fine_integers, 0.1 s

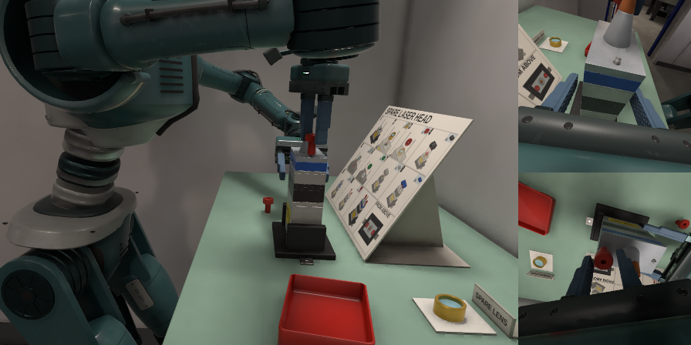R 377 -44 220, 1 0 -100, -46 89 -1, 34. L 376 35 131, 0 -94 -33, -100 0 0, 76. Base. Camera 276 -717 304, 1 97 -22, 100 0 5
37749,-4369,21980,-7359,30481,-69,3443,37644,3510,13130,14557,-14548,10264,7561,0,0,0

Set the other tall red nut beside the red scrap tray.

37740,-4376,22007,508,31308,12,3442,37612,693,12131,14577,-14547,10280,7561,-15,-2,0
